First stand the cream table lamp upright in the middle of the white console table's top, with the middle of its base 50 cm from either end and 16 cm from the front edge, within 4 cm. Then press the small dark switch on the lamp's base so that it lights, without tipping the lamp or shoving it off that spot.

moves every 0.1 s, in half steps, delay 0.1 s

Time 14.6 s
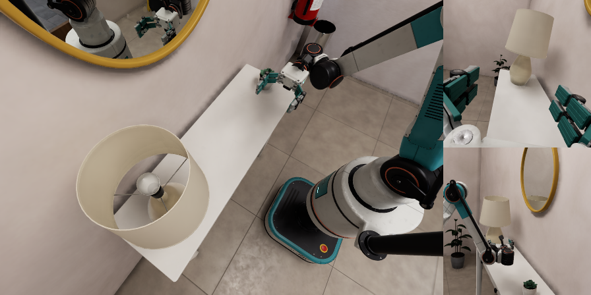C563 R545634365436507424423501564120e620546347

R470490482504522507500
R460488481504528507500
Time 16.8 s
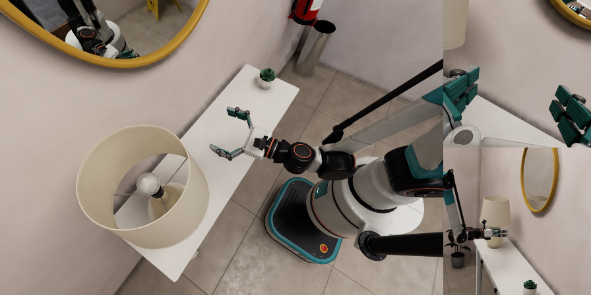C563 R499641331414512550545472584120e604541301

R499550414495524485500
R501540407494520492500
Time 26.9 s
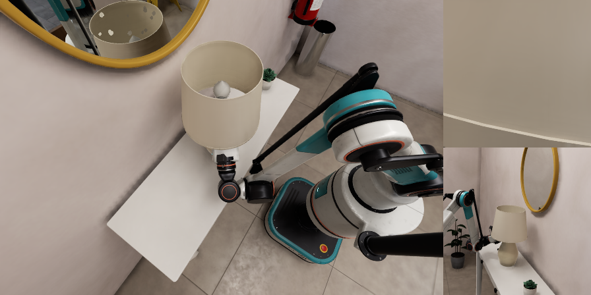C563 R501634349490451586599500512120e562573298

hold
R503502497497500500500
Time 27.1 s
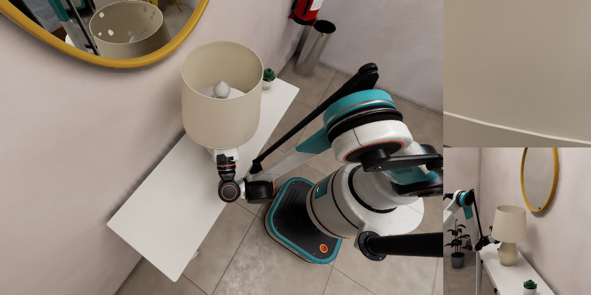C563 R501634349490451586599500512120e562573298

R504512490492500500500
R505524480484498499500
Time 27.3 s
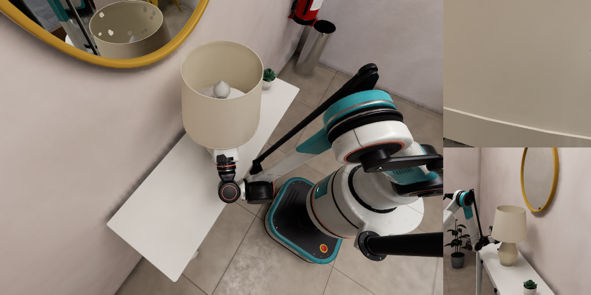C563 R501636348490453588599501512120e562573296

R508534472480498498500
R508538463476498496500
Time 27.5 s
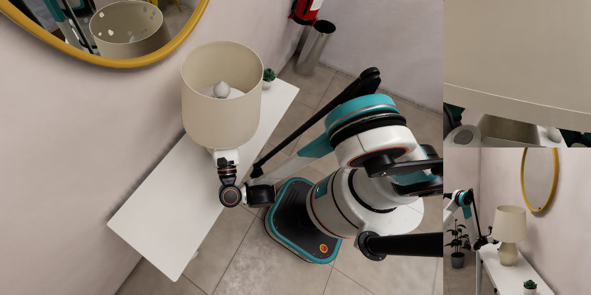C563 R502640345488460591599500513120e563572293

R507540457470496496500
R512536453467496497500
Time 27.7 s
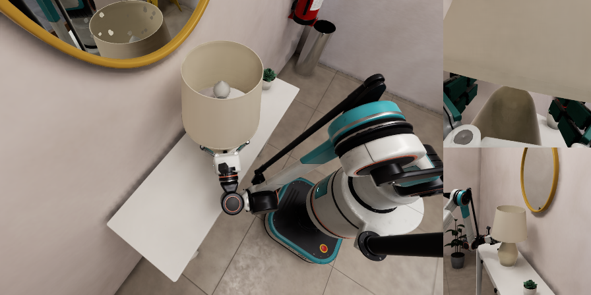C563 R502645340486470594599500514120e565571289

R513530452466496495500
R512528456464496494460
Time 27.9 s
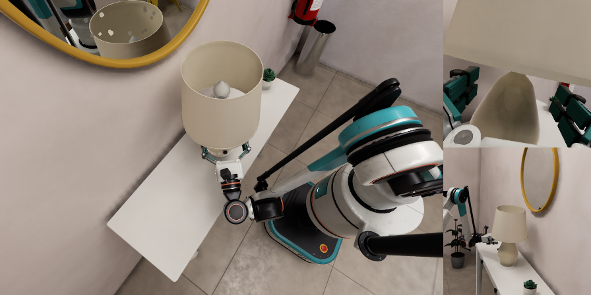C563 R504649335484483597599500516120e568568285

R512526459464498494460
R510526463467498494460
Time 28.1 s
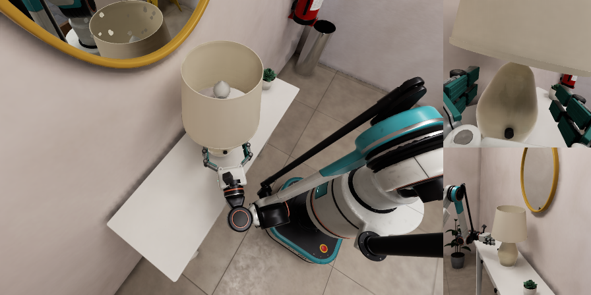C563 R505653329483499599599500517099e573564283

R511526469467496494460
R511528471464496494460
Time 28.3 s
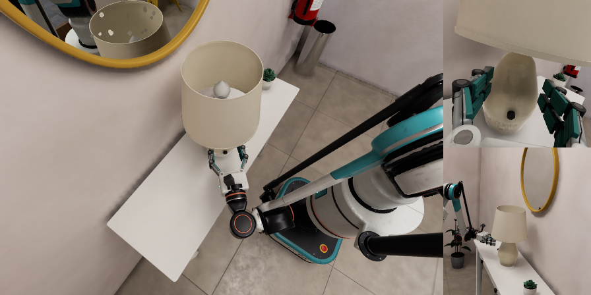C563 R505655326482509598598499518070e576560282

R511528477464496494460
R509530481467496494460
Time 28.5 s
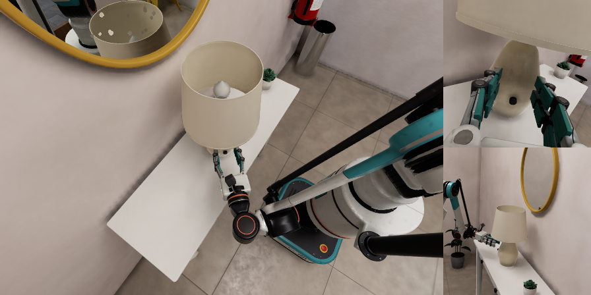C563 R507659323481522596598499520035e581557282

R508534483467496494464
R510534484467498494500
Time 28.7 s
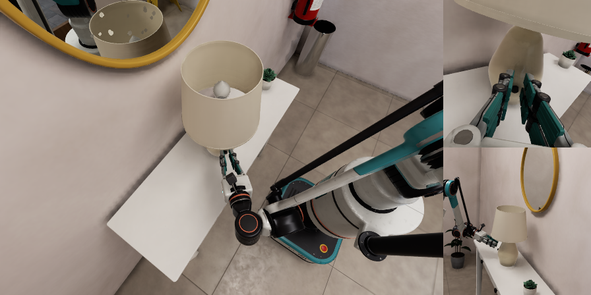C563 R507664321480537591598499521000e583554283

R511530488469498495500
R507526493472498495500
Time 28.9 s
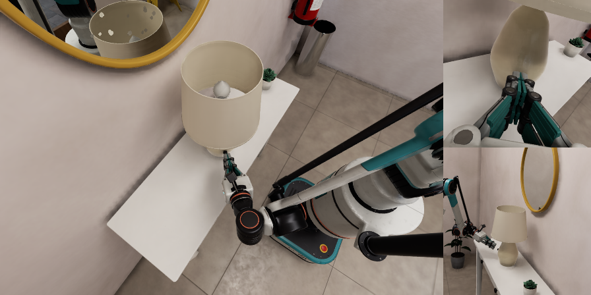C563 R508667320481545587598500522000e586552284

R507522496476498496500
R506518497482498496500
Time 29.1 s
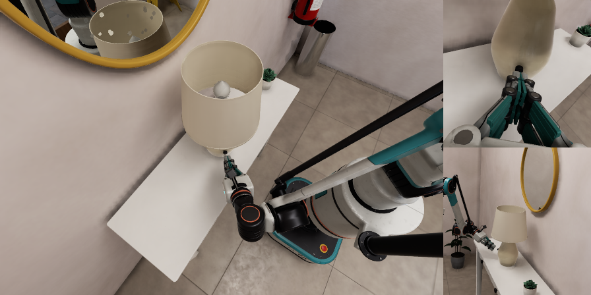C563 R508670319481553582597500522000e588551286

R504514498487498499500
R503508500492500500500
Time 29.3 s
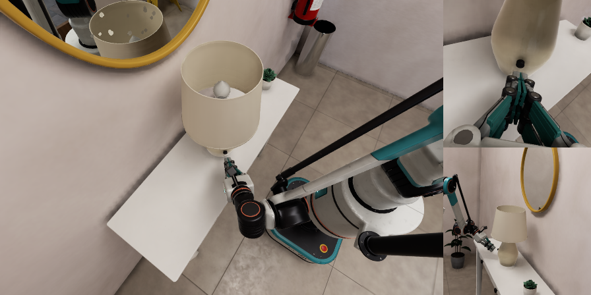C563 R509672319481558579597501523000e589550287

hold
hold
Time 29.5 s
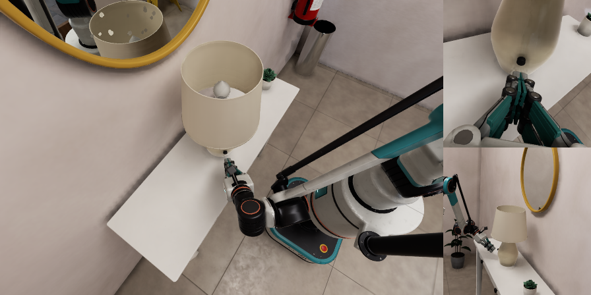C563 R509673319481559579597501523000e589550287

R499496510500498500500
R496496521500498497500
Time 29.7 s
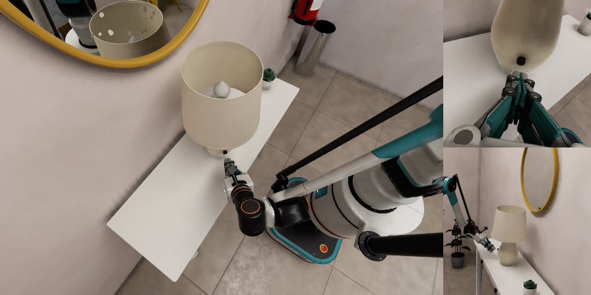C563 R508672320481559578597501523000e589550288

R496496524
R496496518
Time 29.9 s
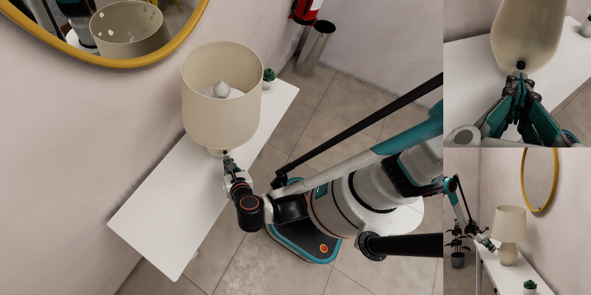C563 R507672323481559578597499524000e589550289

R500498511
R502498510
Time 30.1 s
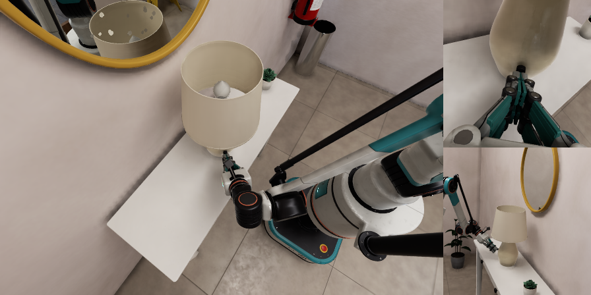C563 R507672324481559578597499524000e588550289

hold
R502496504
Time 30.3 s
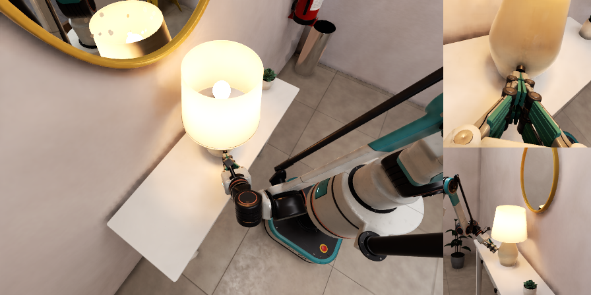C563 R507672324481559578597499524000e588550290

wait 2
R507494484
R512490462501500501540
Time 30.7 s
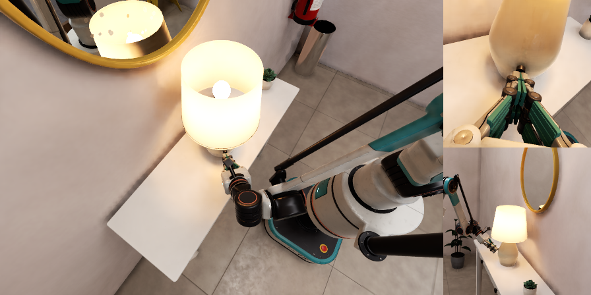C563 R507672324481559578597499524000e589549289

R516482440501500501540
R517476430500500500540
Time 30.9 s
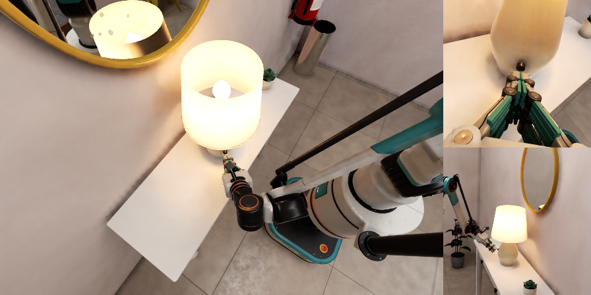C563 R509671318481559579597500524000e590549286

R518474434500500500540
R517474444500500500540
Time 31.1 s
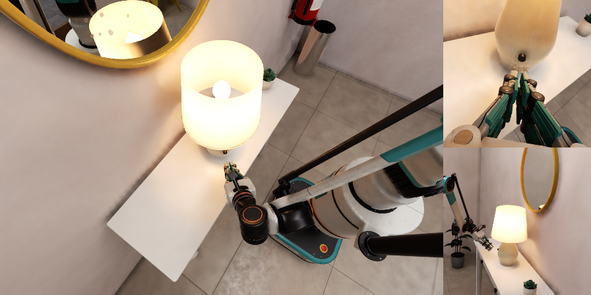C563 R511668309481559579597500524038e593548284

R513480457497500500540
R509484470497500500540
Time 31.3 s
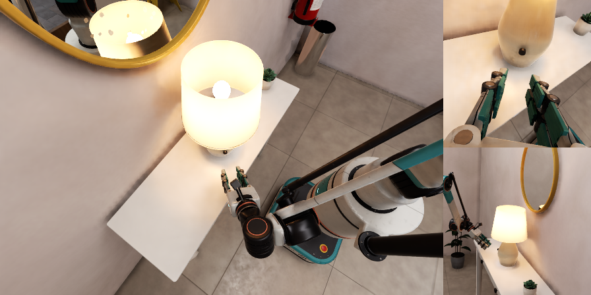C563 R512666304481559579597500524040e596547282

R505490486500500500540
R503496497500500500540
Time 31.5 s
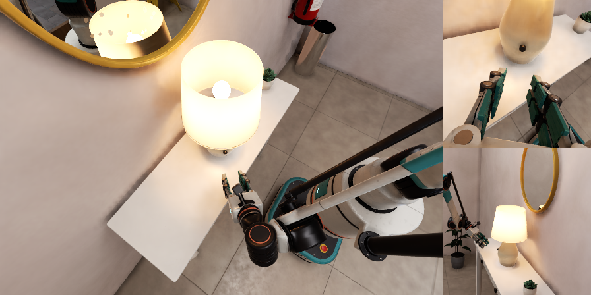C563 R513665301481559578597500524076e597546282

R501498501500500500540
R501496501500500500528
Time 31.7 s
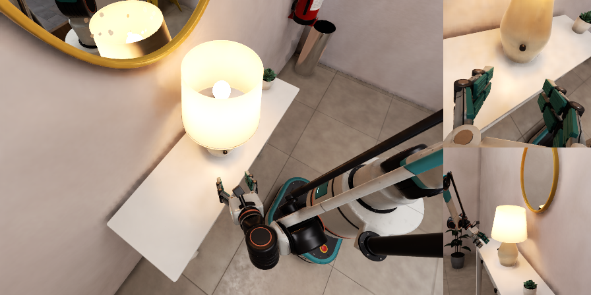C563 R513665301481559578597500524096e596546282

R503496500
hold
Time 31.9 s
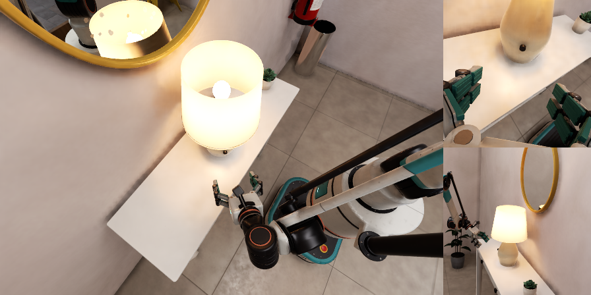C563 R512665301481559578597500524120e597546282

hold
hold
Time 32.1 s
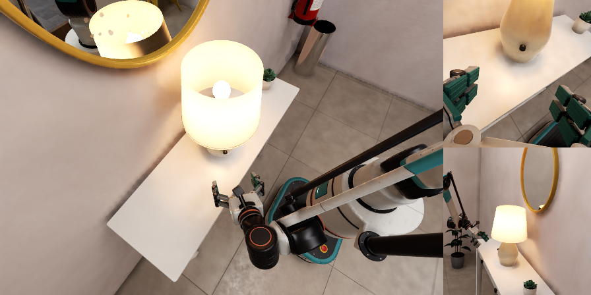C563 R513665301481559578597500524120e597546282

hold
hold
